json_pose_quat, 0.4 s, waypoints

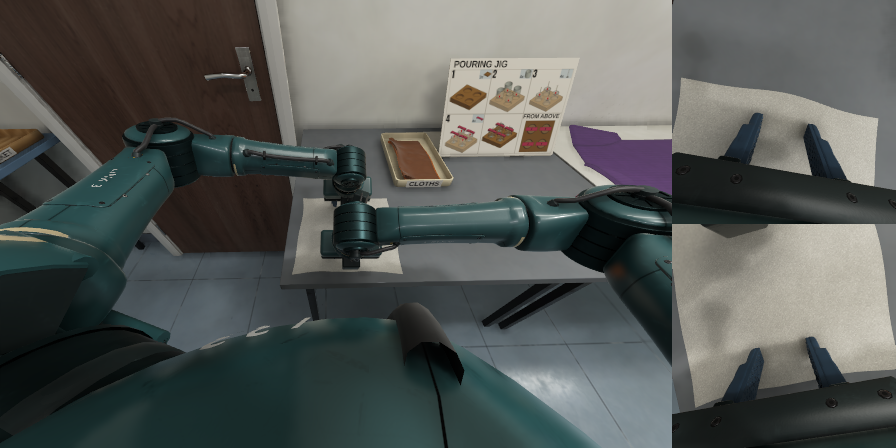R 390 82 19, 38 12 -92, 29 -96 0, 51. L 553 132 22, 45 13 -88, 28 -96 0, 50. Base. Head 17 49. Camera 104 23 454, 63 19 -75, 29 -96 0
{"right": {"position": [0.390, 0.082, 0.019], "rotation": [0.029, -0.968, -0.145, -0.202], "gripper": 0.051}, "left": {"position": [0.553, 0.132, 0.022], "rotation": [0.033, -0.960, -0.140, -0.241], "gripper": 0.050}, "base": [0.000, 0.000, 0.000], "head": [0.299, 0.849]}

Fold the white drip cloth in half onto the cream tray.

{"right": {"position": [0.390, 0.082, 0.013]}, "left": {"position": [0.553, 0.132, 0.016]}, "head": [0.296, 0.850]}
